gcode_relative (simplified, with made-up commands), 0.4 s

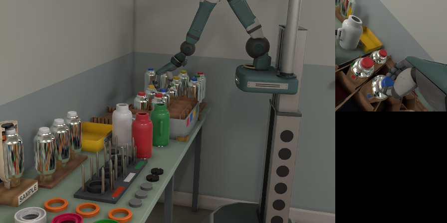R 512 14 198, 1 0 -100, 100 0 1, 27, tips 15 24 124, 24 65 125, 7 67 125. Base. Camera 312 2149 689, 8 -96 -27, -100 -9 4

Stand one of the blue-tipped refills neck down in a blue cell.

G91 G1 X-0.5 Y-0.4 Z-7.9 A0.0 B0.0 C0.0 S11.8
